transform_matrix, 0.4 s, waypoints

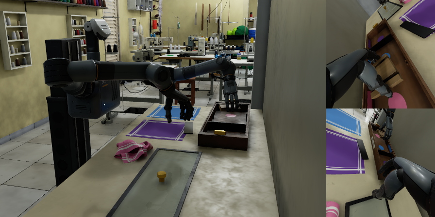R 516 -199 131, 0 -1 -100, 60 80 -1, 56, tips 17 11 123, 27 83 125, 6 83 124, -16 83 121. L 700 236 79, 7 3 -100, -20 98 1, 93, tips 17 9 123, 28 -100 124, 6 -101 124, -17 -100 121. Base. Camera 792 -1398 501, -26 93 -26, 96 27 -1
right matrix: -0.799 0.602 -0.001 0.516 0.602 0.799 -0.009 -0.199 -0.004 -0.008 -1.000 0.131; gripper: 0.056; thumb: 0.017 0.011 0.123; index: 0.027 0.083 0.125; middle: 0.006 0.083 0.124; ring: -0.016 0.083 0.121
left matrix: -0.976 -0.204 0.071 0.700 -0.202 0.979 0.029 0.236 -0.076 0.014 -0.997 0.079; gripper: 0.093; thumb: 0.017 0.009 0.123; index: 0.028 -0.100 0.124; middle: 0.006 -0.101 0.124; ring: -0.017 -0.100 0.121
base: 0.000 0.000 0.000

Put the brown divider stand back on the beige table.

right matrix: -0.799 0.602 0.000 0.516 0.602 0.799 -0.009 -0.199 -0.005 -0.007 -1.000 0.131
left matrix: -0.793 -0.607 0.059 0.680 -0.604 0.795 0.057 0.186 -0.081 0.009 -0.997 0.085; gripper: 0.078; thumb: 0.017 -0.004 0.126; index: 0.028 -0.090 0.125; middle: 0.006 -0.098 0.125; ring: -0.017 -0.097 0.122
